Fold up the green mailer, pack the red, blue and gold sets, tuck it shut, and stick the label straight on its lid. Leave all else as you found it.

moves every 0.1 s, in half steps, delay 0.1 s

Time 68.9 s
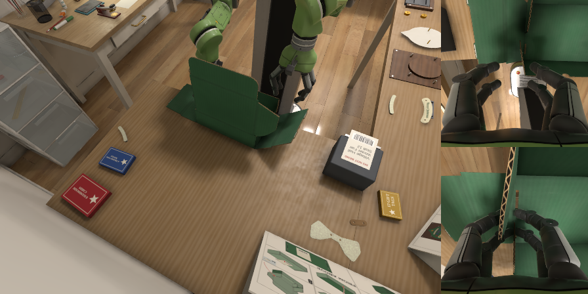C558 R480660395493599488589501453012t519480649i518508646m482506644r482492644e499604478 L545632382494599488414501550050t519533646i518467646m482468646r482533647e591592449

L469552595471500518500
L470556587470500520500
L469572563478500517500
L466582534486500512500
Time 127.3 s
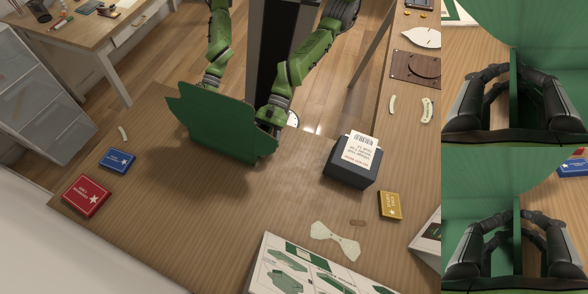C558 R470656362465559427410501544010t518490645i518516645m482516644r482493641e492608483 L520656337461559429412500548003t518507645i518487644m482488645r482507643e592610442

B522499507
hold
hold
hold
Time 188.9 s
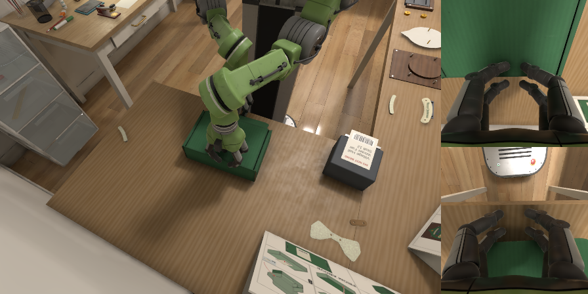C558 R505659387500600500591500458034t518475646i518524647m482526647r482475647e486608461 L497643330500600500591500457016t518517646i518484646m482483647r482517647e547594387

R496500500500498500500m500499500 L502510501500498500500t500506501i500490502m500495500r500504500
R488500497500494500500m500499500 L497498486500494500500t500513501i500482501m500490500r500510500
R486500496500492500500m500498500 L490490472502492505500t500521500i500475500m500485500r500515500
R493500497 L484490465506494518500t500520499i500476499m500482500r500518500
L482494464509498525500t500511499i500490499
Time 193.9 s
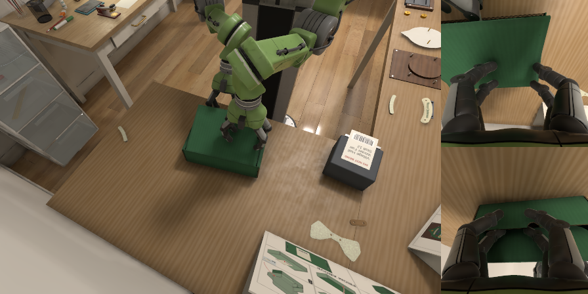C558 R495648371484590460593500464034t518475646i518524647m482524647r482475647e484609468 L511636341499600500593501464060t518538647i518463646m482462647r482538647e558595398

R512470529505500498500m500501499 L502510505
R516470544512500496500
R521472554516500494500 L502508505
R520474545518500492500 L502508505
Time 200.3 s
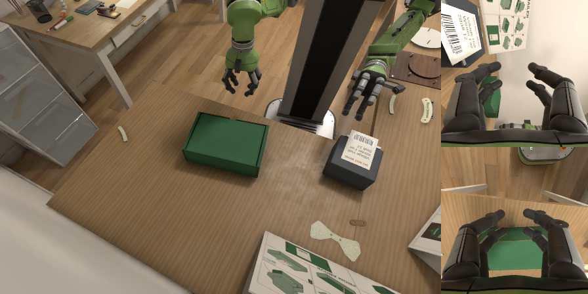C558 R513634389500600500595500469030t518477646i518523647m482523646r482477646e549592454 L590623355446500416500400500045t518530647i518469647m482470647r482531647e675608463

B486524505
B492515503
hold
hold
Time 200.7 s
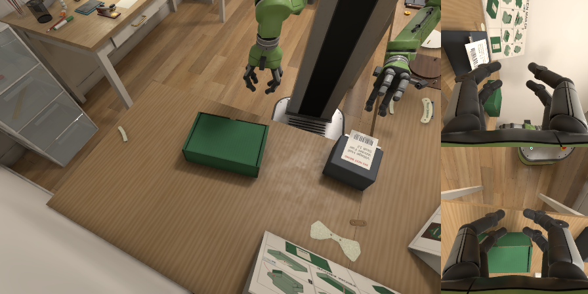C558 R527634391500600500596500471030t518477646i518523647m482523646r482477646e562592455 L605623358447500415500400500045t518530647i518469647m482470647r482531647e688608466

hold
hold
hold
hold
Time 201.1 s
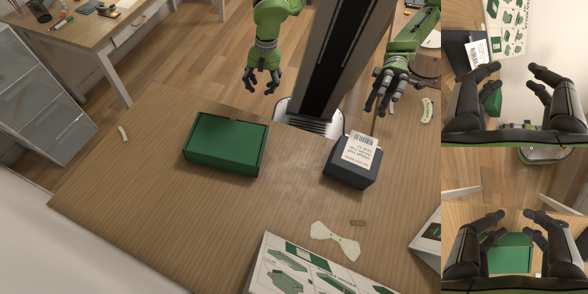C558 R526635390500600500596500471030t518477646i518523647m482523646r482477646e562592455 L603623357448500415500400500045t518530647i518469647m482470647r482531647e688608466

L513544501500498500500t500496500i500504500m500504500r500496500
L514590497500496500500t500495500i500505500m500505500r500495500
L502598490t500495500i500505500m500505500r500494500
L493588486t500495500i500505500m500505500r500494500
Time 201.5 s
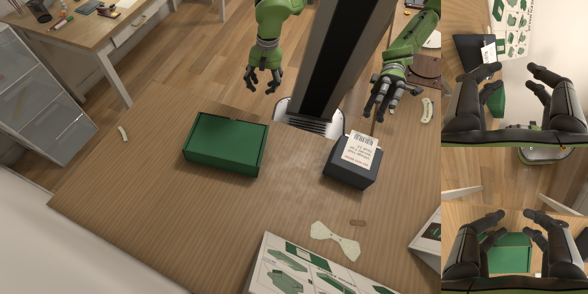C558 R527634390500600500596500471030t518477646i518523647m482523646r482477646e562592455 L606630357449500414500400500042t518528647i518471647m482471647r482529647e687610465

L487560479t500495500i500505500m500505500r500494500
L487530475t500495500i500505500m500505500r500494500
L486510472t500495500i500505500m500505500r500494500
L486500472t500495500i500505500m500505500r500494500
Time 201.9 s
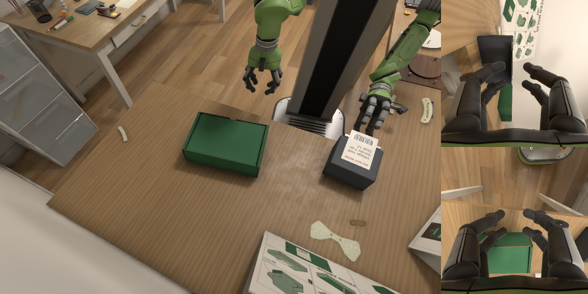C558 R526635390500600500596500471030t518477646i518523647m482523646r482477646e562592455 L603647353449500414500400500028t518521647i518478647m482478647r482521647e680613459

L488498478t500495500i500505500m500505500r500494500
L491500485t500495500i500505500m500505500r500494500
L497500492t500495500i500505500m500505500r500494500
Lt500495500i500505500m500505500r500494500
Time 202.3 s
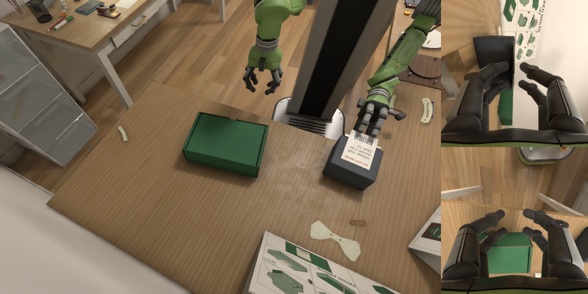C558 R526635390500600500596500471030t518477646i518523647m482523646r482477646e562592455 L600647348449500414500400500016t518515647i518483647m482483647r482515647e677615456

L501498503t500495500i500505500m500505500r500494500
Lt500495500i500505500m500506500r500494500
Lt500495500i500505500m500506500r500494500
Lt500495500i500506500m500506500
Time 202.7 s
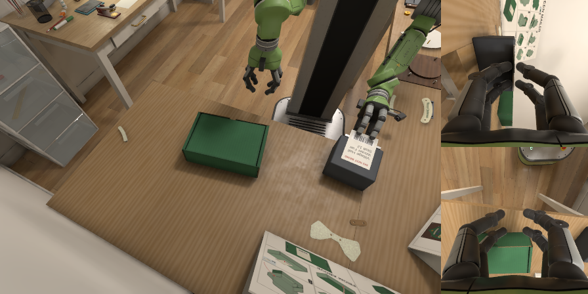C558 R526635390500600500596500471030t518477646i518523647m482523646r482477646e562592455 L600647347449500414500400500004t518509647i518489647m482489647r482508647e676615455

Li500506500m500505500r500499500
Lt500495498i500507497m500508497r500491496
L500496500t500486492i500519489m500520488r500478487
L500490500t500478486i500530480m500531479r500467477
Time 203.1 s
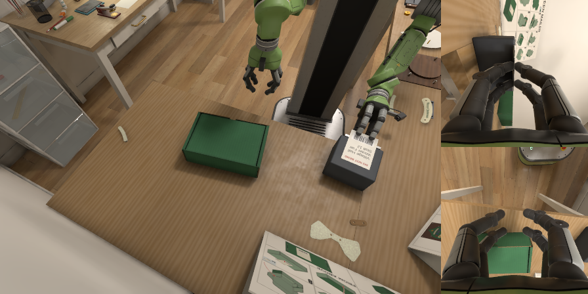C558 R526635390500600500596500471030t518477646i518523647m482523646r482477646e562592455 L600647347449500414500400500000t518506647i518492648m482493648r482507648e676615455

L501486503t500477485i500532478m500533477r500465476
L503480503i500531479m500532478r500467477
L502472505
L504464506
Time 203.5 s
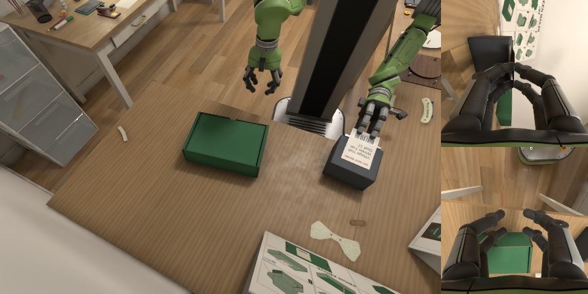C558 R526635390500600500596500471030t518477646i518523647m482523646r482477646e562592455 L600644347449500414500400500000t518504646i518494646m482494646r482504646e677615456

L504456506
L506456507
L502470505
hold
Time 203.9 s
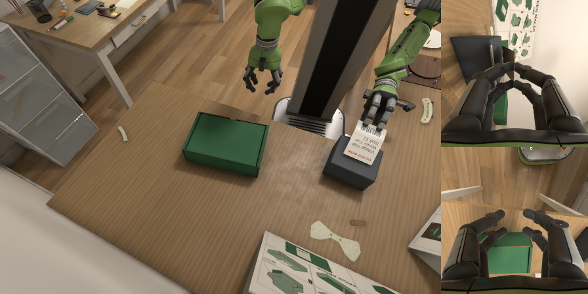C558 R526635390500600500596500471030t518477646i518523647m482523646r482477646e562592455 L601636348449500414500400500000t518504646i518494646m482494646r482504646e679613459

hold
L501500503
hold
hold
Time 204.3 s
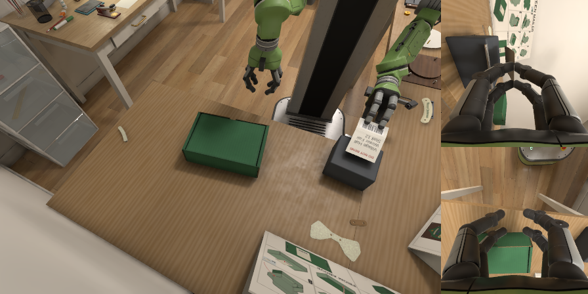C558 R526635390500600500596500471030t518477646i518523647m482523646r482477646e562592455 L601634348449500414500400500000t518504646i518494646m482494646r482504646e680613459

R509494467497500501500
R516488431493500501500
R519486417492500503500
R521488420492500503500 L497498501
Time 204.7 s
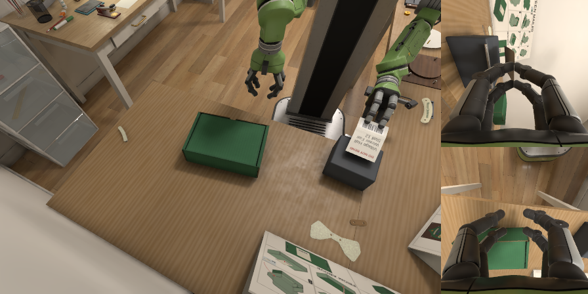C558 R528634383500600498596500471030t518477646i518523647m482523646r482477646e560592450 L601634349449500414500400500000t518504646i518494646m482494646r482504646e680613460

R516490435493498501500 L481494505502498501500
R512492455493498501500 L464492509503496499500
R510492465493500501500 L459492511505494498500
R510492465 L457492510506494496500
